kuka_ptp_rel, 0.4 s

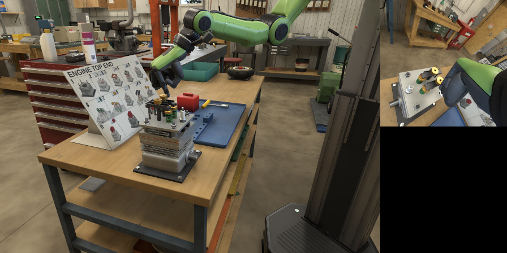R joints 34 8 68 -65 11, 666 -252 1035, 0 0 -100, 97 -24 0, 0, tips 21 44 80, 18 45 123, 6 43 75, -10 40 66. Torso joints 923. Base. Camera 968 367 1240, -48 -77 -42, -85 53 -1

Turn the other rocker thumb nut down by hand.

PTP_REL {A1 1.76, A2 -0.75, A3 -3.07, A4 1.29, A5 -1.65}
SET_index({index_x -0.2, index_y 1.6, index_z 1.2})
SET_base({forward 0.0, left 0.0, turn_left 0.11})
